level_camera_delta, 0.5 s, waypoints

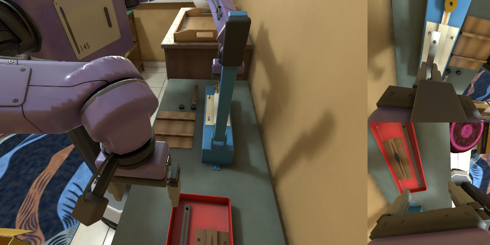R -80 328 170, 0 100 0, -99 0 12, 94. L 128 389 568, -1 100 1, -99 -1 12, 15. Base. Camera 524, -3 67 74, 100 4 0

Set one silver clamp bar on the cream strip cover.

R500500500 L510521487499500499494 B500500500
